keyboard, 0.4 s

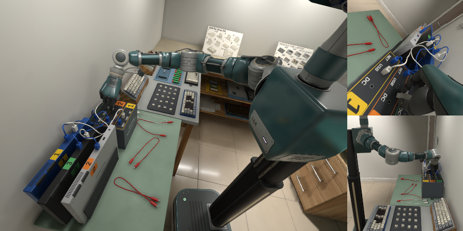R -207 533 589, -18 98 1, -7 0 -100, 3, tips 13 35 124, 16 60 126, 6 44 64, -10 42 57, -22 41 52. Base. Camera 716, 11 68 73, 99 -16 0

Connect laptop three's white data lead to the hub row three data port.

> d4 f10 w2 q1 l3 x3 middle 0 0 1 ring 0 -1 1 little 1 -1 1
